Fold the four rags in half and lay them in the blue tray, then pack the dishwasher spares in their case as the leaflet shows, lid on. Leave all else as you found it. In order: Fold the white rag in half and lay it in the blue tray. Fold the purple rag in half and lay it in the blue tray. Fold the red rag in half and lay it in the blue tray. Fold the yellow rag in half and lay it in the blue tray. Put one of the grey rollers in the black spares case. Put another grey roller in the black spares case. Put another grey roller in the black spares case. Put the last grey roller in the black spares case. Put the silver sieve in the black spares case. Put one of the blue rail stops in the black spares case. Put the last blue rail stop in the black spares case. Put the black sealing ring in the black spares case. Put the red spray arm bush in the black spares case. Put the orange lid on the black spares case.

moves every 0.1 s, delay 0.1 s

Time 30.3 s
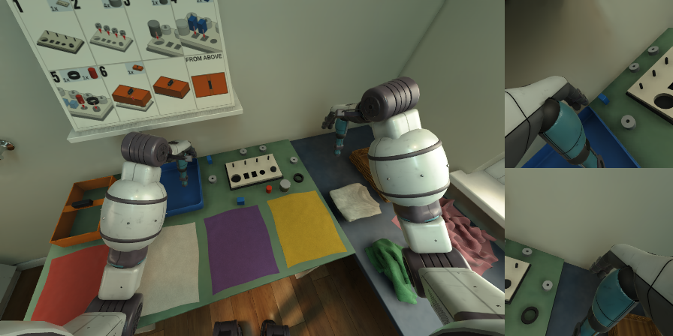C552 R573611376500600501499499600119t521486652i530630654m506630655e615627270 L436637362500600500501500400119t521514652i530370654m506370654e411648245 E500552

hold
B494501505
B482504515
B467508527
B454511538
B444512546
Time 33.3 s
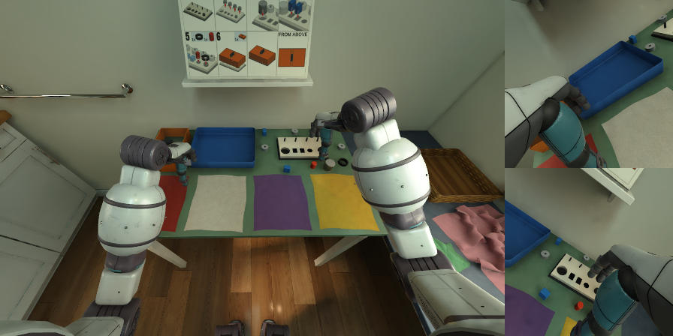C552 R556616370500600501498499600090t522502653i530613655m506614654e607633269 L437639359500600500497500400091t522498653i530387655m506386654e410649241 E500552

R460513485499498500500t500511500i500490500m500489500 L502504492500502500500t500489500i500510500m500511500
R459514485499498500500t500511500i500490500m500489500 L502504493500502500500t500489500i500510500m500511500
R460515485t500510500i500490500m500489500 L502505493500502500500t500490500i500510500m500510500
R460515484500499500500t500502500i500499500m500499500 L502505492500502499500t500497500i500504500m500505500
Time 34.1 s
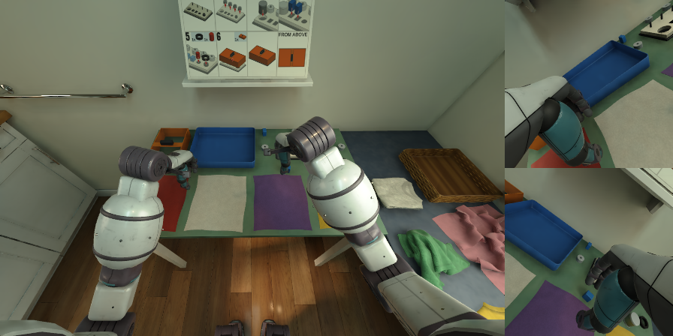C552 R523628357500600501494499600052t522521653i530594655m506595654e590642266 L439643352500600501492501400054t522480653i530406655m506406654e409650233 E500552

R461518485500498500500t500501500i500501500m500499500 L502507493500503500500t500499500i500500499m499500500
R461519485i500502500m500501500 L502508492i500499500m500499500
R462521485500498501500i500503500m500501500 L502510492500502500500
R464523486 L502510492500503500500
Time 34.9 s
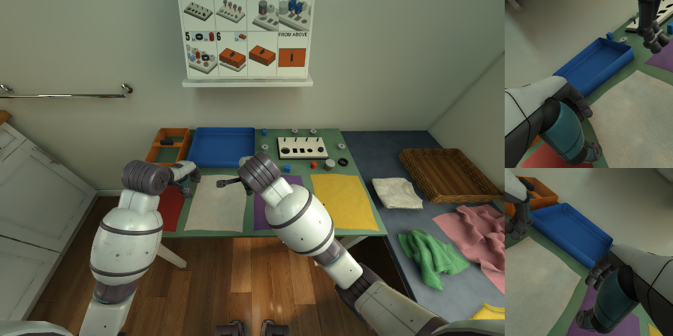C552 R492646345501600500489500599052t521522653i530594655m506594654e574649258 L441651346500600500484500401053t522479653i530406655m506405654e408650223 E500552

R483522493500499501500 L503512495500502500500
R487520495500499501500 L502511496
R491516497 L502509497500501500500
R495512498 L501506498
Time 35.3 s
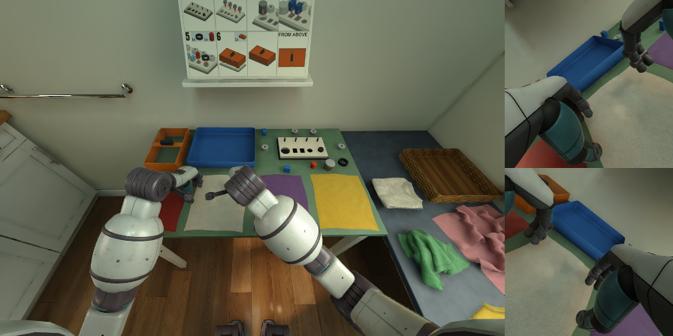C552 R485654343500600500488500599052t521522653i530594655m506594654e572651254 L442656344500600500482500402053t522479653i530406655m506405654e408650219 E500552

R498506499 L500503499
L500501500
hold
hold
R500503501 L500503500
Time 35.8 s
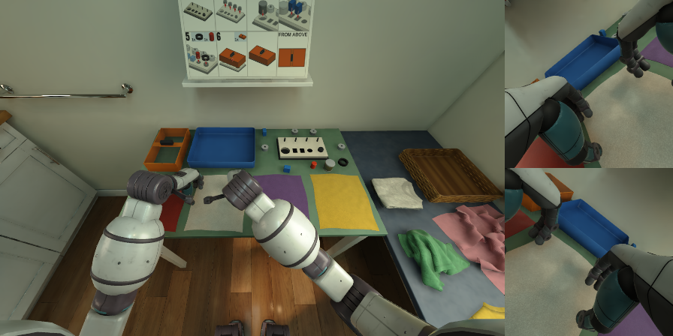C552 R484657342500600500488500599052t521522653i530594655m506594654e572651253 L442657344500600500482500402053t522479653i530406655m506405654e408650219 E500552

R500506501 L500506501
R500509501 L500509501
R500511501 L500511501
R500512501 L500513501
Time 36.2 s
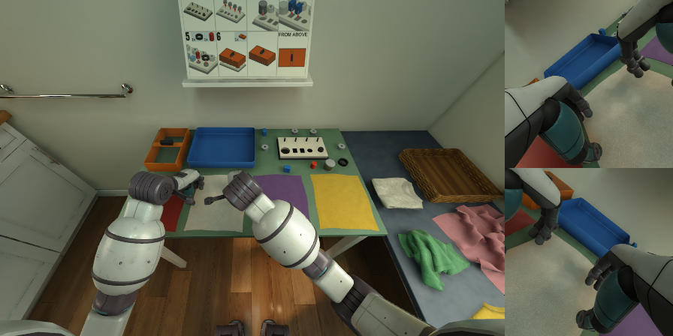C552 R484659343500600500488500599052t521522653i530594655m506594654e573651252 L442659344500600500482500402053t522479653i530406655m506405654e408650217 E500552

R500513500 L500513501
R500511500 L500511501
R500509501 L500509500
R500506501e504499501 L500506500
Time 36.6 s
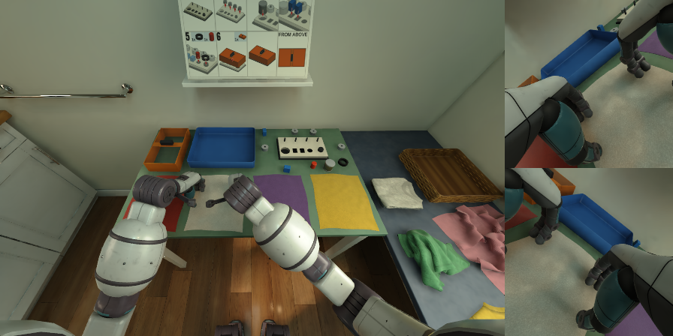C552 R484664343500600500488500599052t521522653i530594655m506594654e573651250 L442664344500600500482500402053t522479653i530406655m506405654e409650216 E500552

R500505500 L500505500
hold
hold
R500501500
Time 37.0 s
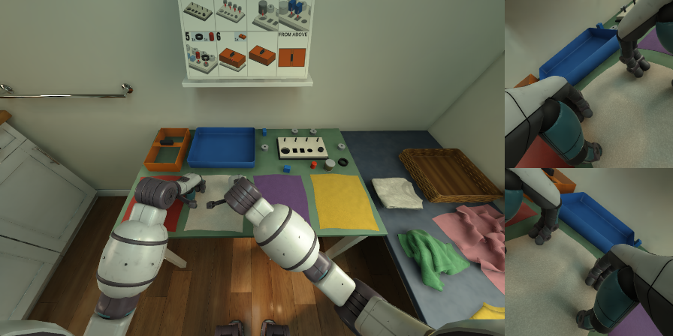C552 R484666343500600500488500599052t521522653i530594655m506594654e574651250 L442666345500600500482500402053t522479653i530406655m506405654e409650215 E500552

hold
Lm500501500
L500501500
R500502500t500499500 L500502500
L500503500m500500501
R500503500 L500504500i501499500
hold
Lt500499500
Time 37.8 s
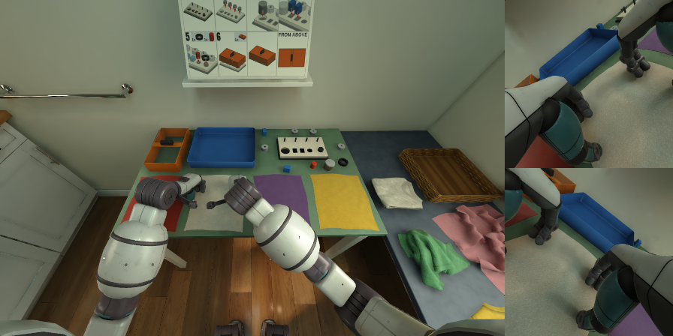C552 R484666343500600501488499599052t521521653i530594655m506594654e574651250 L442666345500600501482501402053t522479653i530406655m506406655e409650215 E500552

Ri501499500m500500501 Lm499500500
Li499500500
Rt500502500i500498500m500499500 Lt500498500i499502500m500502500
R500502500500500500500t500505500i500495500m500495500 L499504500500500500500t500495500i500505500m500505500
Ri500495500 L499504500501500499500i500505500
R500502500501500500500i500495500m500495500 Li500505500m501500500
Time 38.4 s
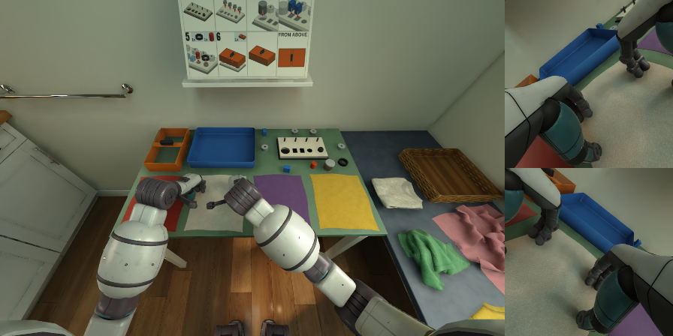C552 R484666343500600501488499599049t521522653i530591655m506592655e575651250 L442666345500600501482501402050t521478653i530408655m505407654e409650215 E500552

Rt500505500i500495500m500495500 Lt500495500i500505500m500498500
Rt500505500i500495500m500495500 Lt500495500i500505500
Rt500505500i500495500m500495500 L500504501i500506500
R500503502500500500500t500506500i500495500m500495500 Lt500499500i500506500
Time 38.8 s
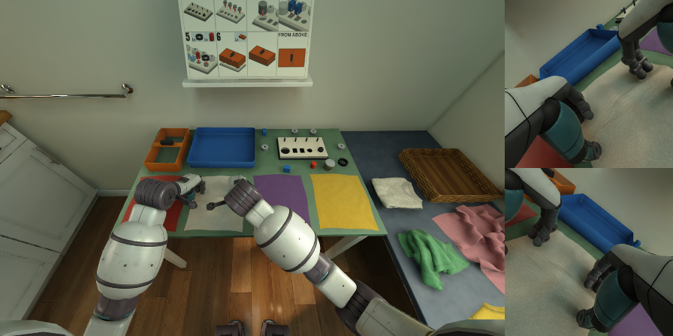C552 R484666343500600502488498599041t521524654i530585655m506586655e575651250 L442666345500600501482501402047t521477654i530412655m506407654e409650215 E500552

Rt500507500i500495500m500495500 Li500507499
Rt500508500i500495500m500495500 Lt501488498i500508498m500503499
Rt501509499i500495500m500495500 Lt502478496i500512497m500507499
Rt501510499i500494500m500495500 Lt503471493i500514496m501509498
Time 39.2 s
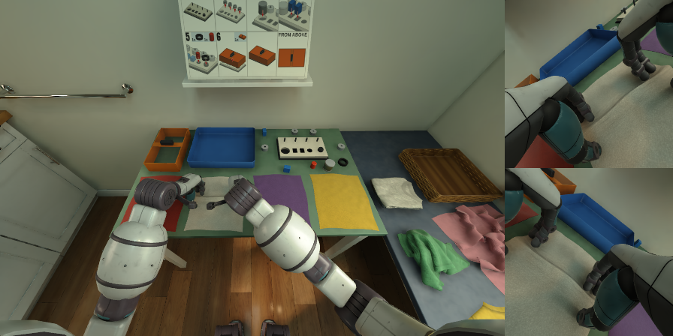C552 R484666343500600501487499599034t521525654i530578655m506580655e574651250 L442666344500600501482501402041t521476653i530420654m506408654e409650215 E500552

Rt501510499i500494500m500495500 Lt502475494i499512497m501508499
Ri500494500m500495500 Lt501485496i499509498m500507499
Rt500510499i500494500m500495500 Lt500492498i500506498m500506499
R501503501t500510499i500494500m500494500 Lt501492498i500508497m500506499
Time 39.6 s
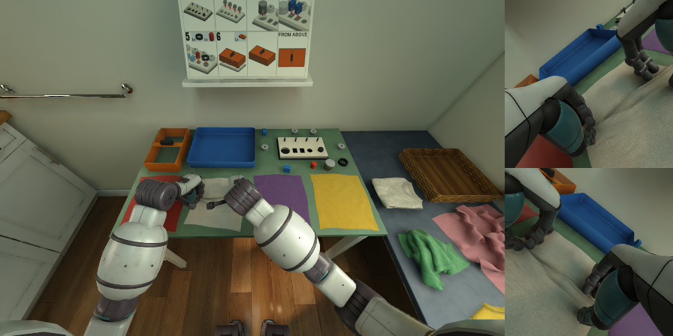C552 R484666343500600501487499599024t521528654i530571655m506574655e574651250 L442667345501600502482502402004t523450648i529431652m506418652e409650214 E500552

Rt500510499i500494499m500494499 Lt501492498i500509498m500505500
Rt500510499i500493499m500494499 Lt501491498i500510497m500504500
Rt500510499m500495500 Lt501490497i500512497m500503500
Rt500510499i500496499m500496500 Lt501488496i499513496m500504499
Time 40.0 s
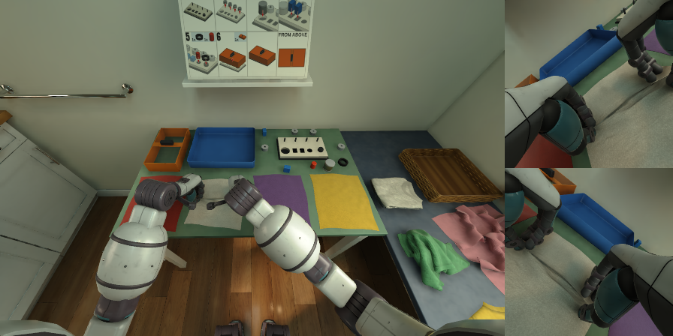C552 R484666343500600501487499599012t521532654i530563655m506566654e575651250 L442666345501600502482502402000t523449649i530432653m506425652e409650214 E500552

R500503502t500511499i500498500m500495500
Rt500510499 Lt501487496i499513495m500503500
Rt500511499 Lt501486495i500514495
Rt500506499m500499500 Lm500502500
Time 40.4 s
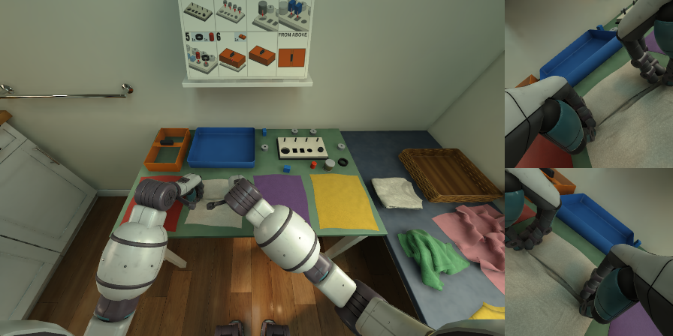C552 R484665343500600502487498599002t521539654i530561654m506562655e575651250 L442666345501600502482502402000t523449650i529432653m506428651e409650214 E500552

Rt501515496i499493497m500495498 Lt501485495i500515495m500502500
Rt502524492i499487494m500492496 Li500515494m500502500
Rt503529489i499483492m501490495 Li500516494m500502500
Rm501492496 Lt501484494m500503500
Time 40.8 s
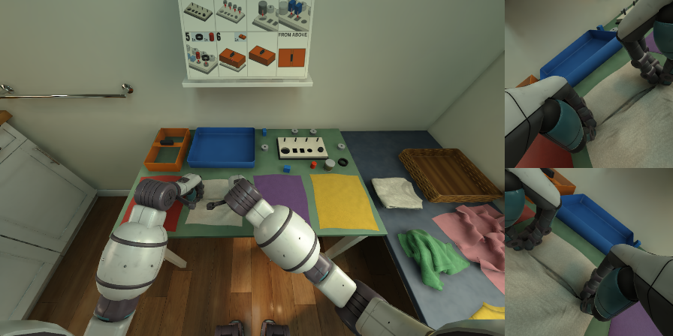C552 R484666343500600502487498599000t521544653i530560654m506559654e575651250 L442666345501600502482502402000t523448650i530433654m506430652e409650214 E500552

Ri499484493 Li498517493m500503499
R501501501 L499502501t501484494
R501498501 L499499501i498517493m500502499
R501494501 L499495501t503485494
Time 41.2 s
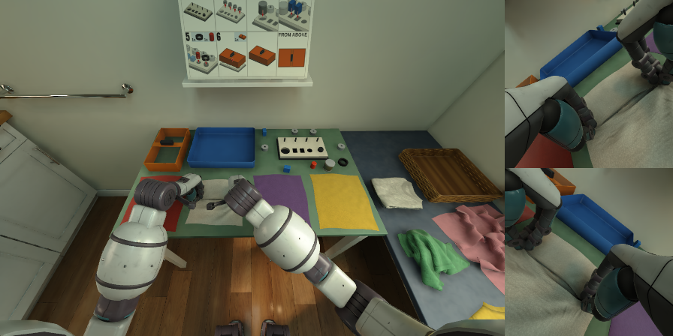C552 R484665343499600502487498599000t521545653i530558653m506558654e575651250 L442665345501600502482502402000t521445650i529434654m506433651e409650215 E500552

R501490501 L499491500
R500485500 L499486500t504486494i499516493e501500505
R500482500 L500482500i499517493
R500480500 L500479501
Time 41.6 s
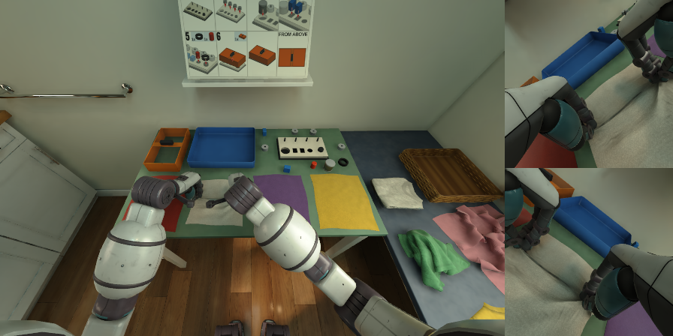C552 R485660343500600502488498599000t520549652i531557653m506559654e574651252 L442661344501600502482502402000t520444649i530435654m506433651e409650216 E500552

R500478500 L500477501t501507504i500502500m500497503
R499476500 L500476501t501505504m500499503
R499476501e496496516 L500476500i499501500m500500503
R500475501e503492523 L500476500t502499501m500503501
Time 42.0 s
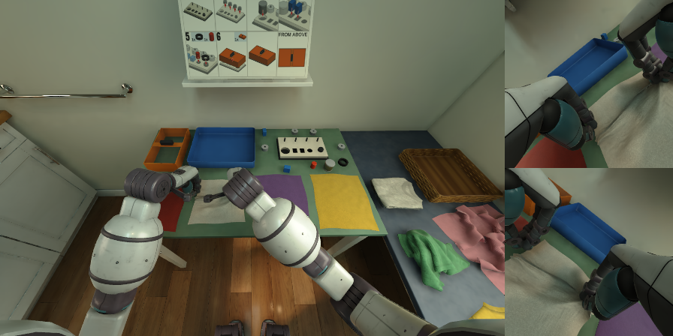C552 R484651343499600502488498599000t520549652i531558653m506559654e571650256 L442651345501600502482502402000t520450653i530435655m506431654e407650222 E500552

R501476501e509489528 L500476500t502498500i500502500m500501500
R501484501e507492520 L500483501t502496499i500504499m500501499
Li500503498
L500500500i500503499
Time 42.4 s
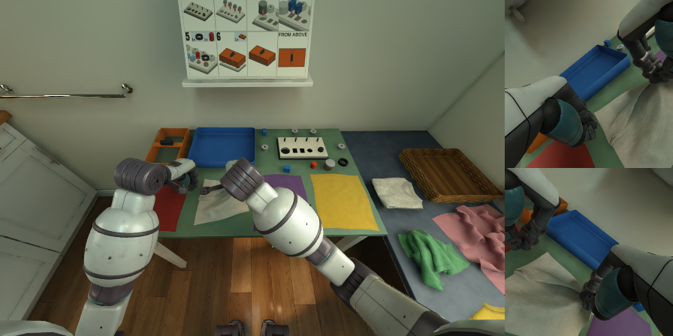C552 R484643343500600502488498599000t520549652i531558653m506559654e574647264 L442643344501600502482502402000t520449653i530435655m506433654e406649226 E500552

Lt501496499
L500500500i499504499
hold
hold
Lt502497499
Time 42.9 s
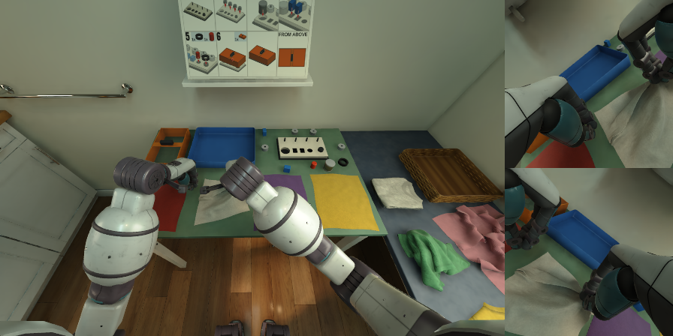C552 R485643343500600502488498599000t520549652i531558653m506559654e574647264 L442643345501600502482502402000t520448653i530435655m506433654e406649226 E500552

Li500503499
Lt501498499
Lt501497499
hold
R500501500 L501502499t501501500i500498500m500497501
R500502500 L503505499t501513500i501488501m500488501
R500503500500499500500 L506509499500501500500t502519500i501480500m500480500
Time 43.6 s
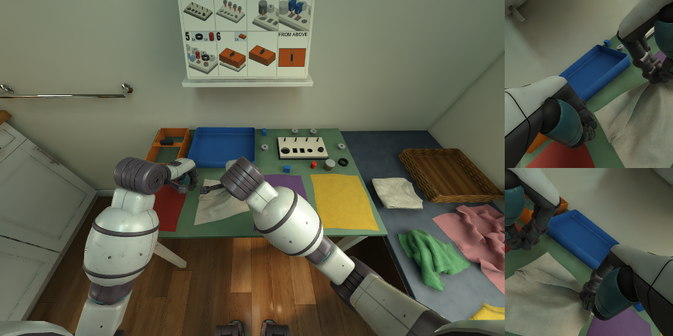C552 R484644343500600502488498599000t520549652i531558653m506559654e574647264 L442644344501600502482502402001t520452653i530431655m506429655e407649226 E500552

R501503500 L509512499500502500500t501522500i500484499
R501504500500499500500 L510513499500502500500i500486499m500489500
R501505500500499500500 L509513499500502500500
R501505499500499500500 L509514499t500502500i500496500
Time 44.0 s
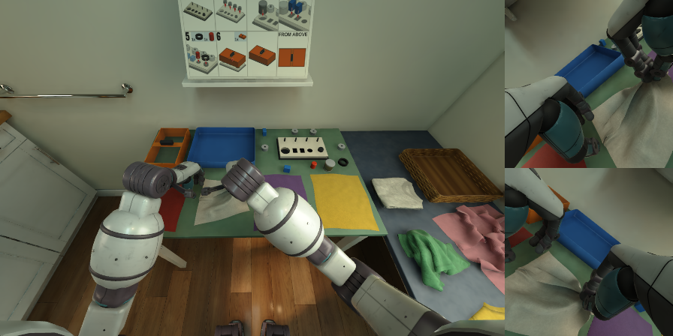C552 R485645343500600502486498599000t520549652i531558653m506559654e575647263 L446649344500600502479502402041t521473653i530411655m506411654e408650223 E500552

R501505499500499500500 L509515499500501500500
R500505500500498500500 L508514499500501500500
R501505500 L506514499
R501505500 L505516499501501500500
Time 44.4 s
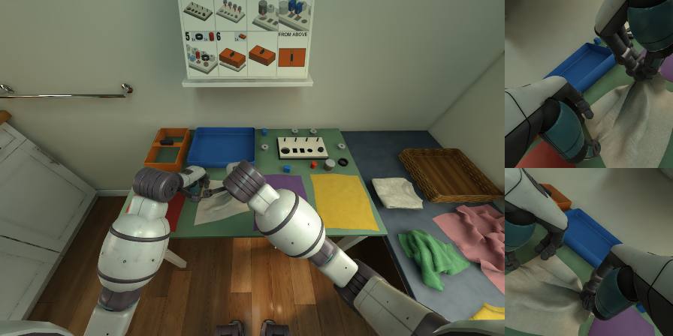C552 R485647343500600502484498599000t520549652i531558653m506559654e576647262 L449655344500600501478501403042t521473653i530411655m506411654e410651221 E500552

R501505500500499500500 L504517499
R501505500 L503516500
R501505500500499500500 L502516500
R501505500 L501515500
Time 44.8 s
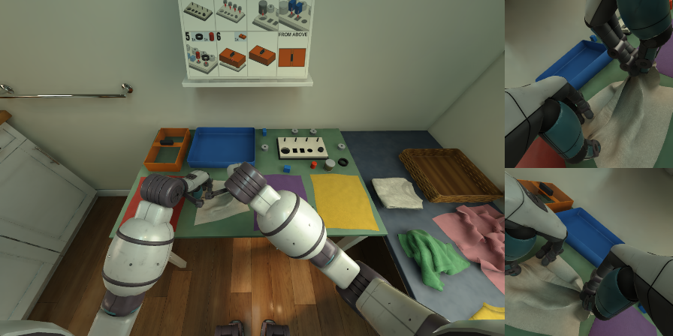C552 R485649343500600502483498598000t520549652i531558653m506559654e578647261 L451662344500600502477502403042t521473653i530411655m506411654e411651217 E500552

R501503500 L500513499
R501502500500499500500 L500509500
R500502500 L500507500
L500505500
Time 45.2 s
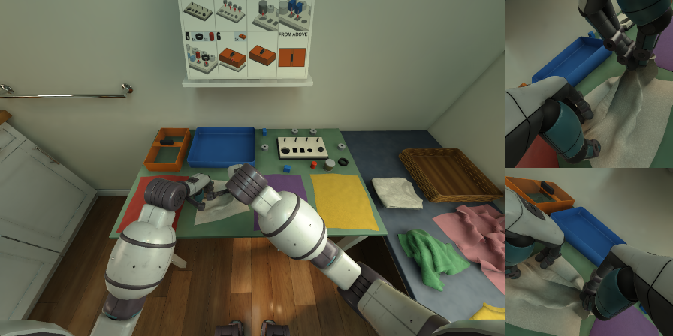C552 R486650343500600502482498598000t520549652i531558653m506559654e578647261 L451666344500600502477502403042t521473653i530411655m506411654e411651215 E500552

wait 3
Lt500498501i500502500m500502500
Lt500495500i500505500m500505500
Lt500495500
L500503501t500494500i500505500m500505500
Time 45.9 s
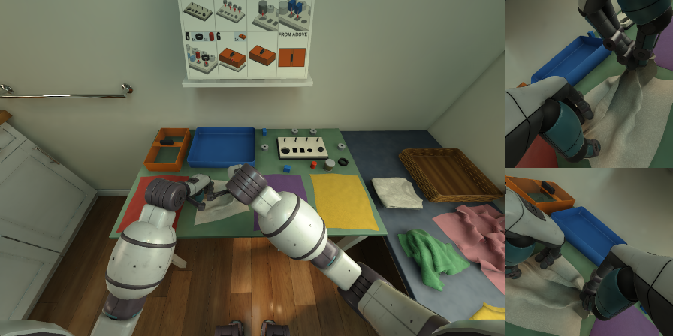C552 R486650343500600502482498598000t520549652i531558653m506559654e578647261 L451666344500600502477502403037t521472653i530414655m506414654e411651216 E500552

Lt500499500i500505500m500505500
Li500505500m500505500
Li500505500m500505500
Li500505500m500505500
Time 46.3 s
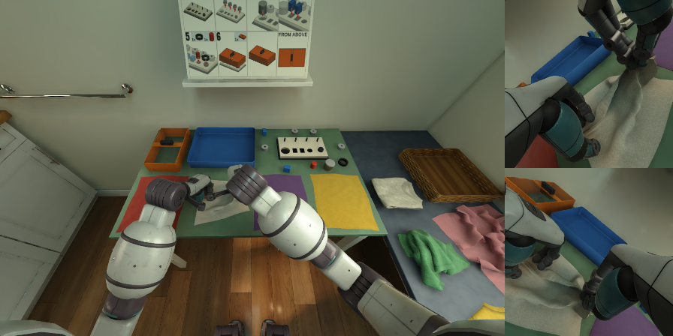C552 R486650343500600502482498598000t520549652i531558653m506559654e578647261 L451666344500600501477501403032t521472654i530420655m506420655e411651216 E500552

Li500505500m500505500
Li500506500m500505500
Li500506500m500505500
Li500506500m500505500
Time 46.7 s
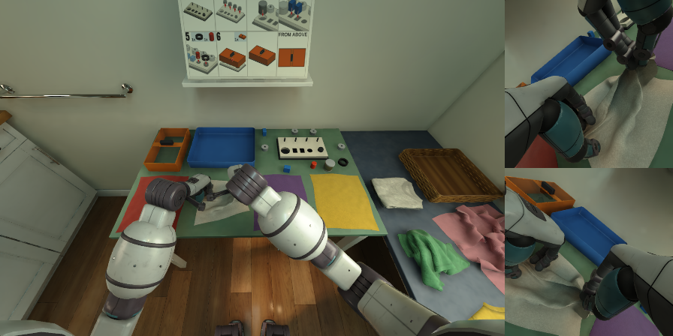C552 R486650343500600502482498598000t520549652i531558653m506559654e578647261 L451666344500600502477502403025t521472653i530427655m506427655e411651216 E500552

Li500506500m500505500
Li500507500m500505500
Li500507499m500505500
Li500508499m500506500
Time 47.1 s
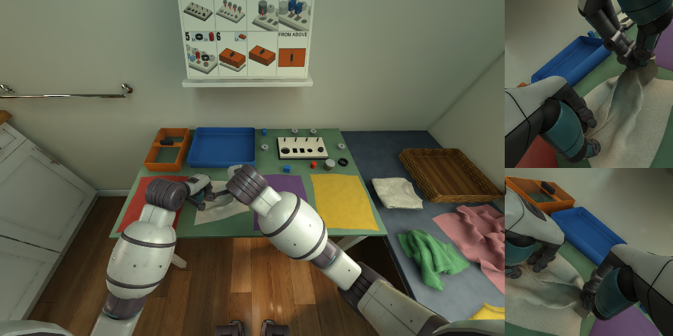C552 R486650343500600502482498598000t520549652i531558653m506559654e578647261 L451666344500600502477502403020t521473654i530432656m506433655e411651216 E500552

Li499503499m500506500
Lt501488498i499505498m500502498
Lt502477496i499511496m500505497
Lt503468492i499513494m500507496
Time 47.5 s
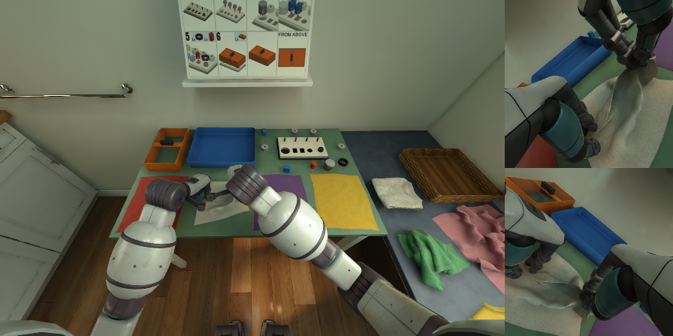C552 R486650343500600502482498598000t520549652i531558653m506559654e578647261 L451666344500600502477502403008t521470653i529444652m506438654e411651216 E500552

Lt503473492i499510495m501507497
Lt503475492m501507497
Lt503475492m501507497
Li496510495m500507497
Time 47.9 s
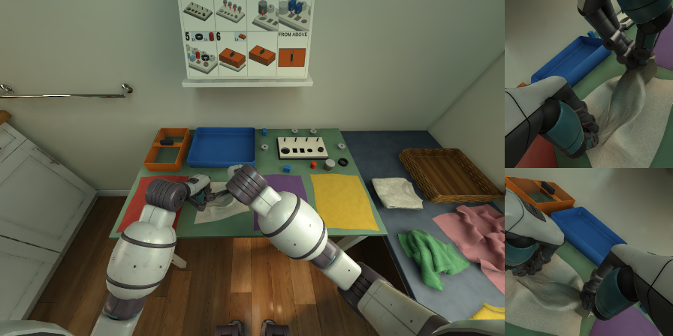C552 R486650343500600502482498598000t520549652i531558653m506559654e578647260 L451666344500600502477502403000t522459652i534446652m506441653e411651215 E500552

Li495509496
Lt503478493
hold
Lt503477493
Lt503477492
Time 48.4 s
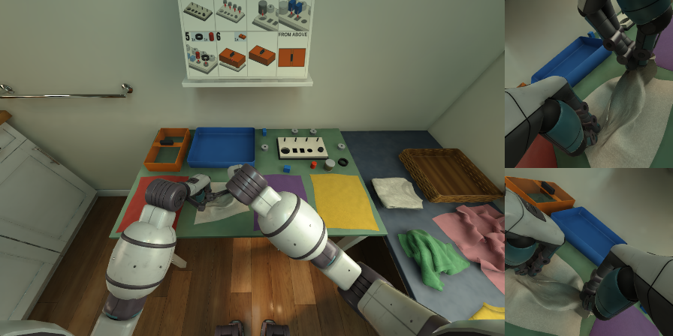C552 R486650343500600502482498598000t520549652i531558653m506559654e578647261 L451666344501600502477502403000t521457652i535446652m506442653e411651215 E500552

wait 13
L499501500
L499499500
R501499500 L499496500
R501498500 L498492500
R501498500500499500500 L498489500
